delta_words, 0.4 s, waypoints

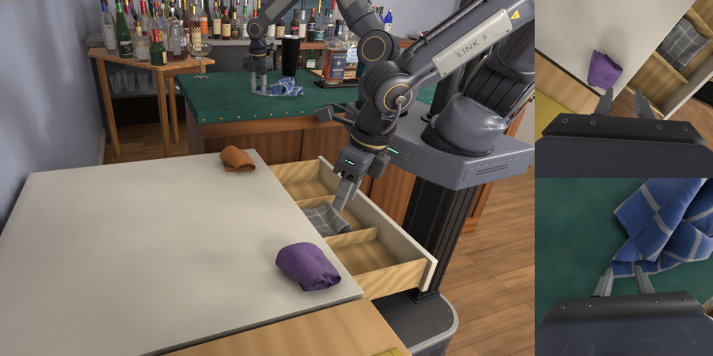R -20 365 1364, 4 100 5, 80 0 -60, 38. L 164 354 562, -14 98 10, 59 0 81, 38. Base. Camera 1301, 2 49 87, 100 -4 0

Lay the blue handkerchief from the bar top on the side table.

R down 4 L right 0 B500500500
